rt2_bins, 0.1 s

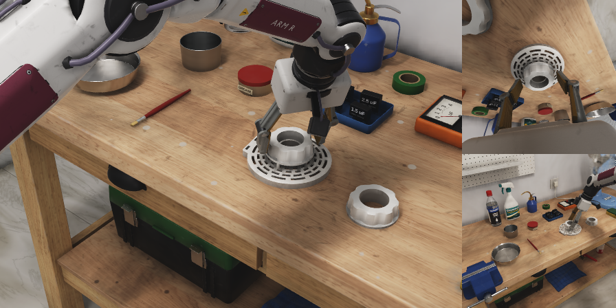R 738 -35 54, 23 32 -92, -81 58 0, 86. Camera -15 -525 685, 62 51 -60, 63 -78 0

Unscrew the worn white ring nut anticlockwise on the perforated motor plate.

0 127 128 128 128 128 101 103
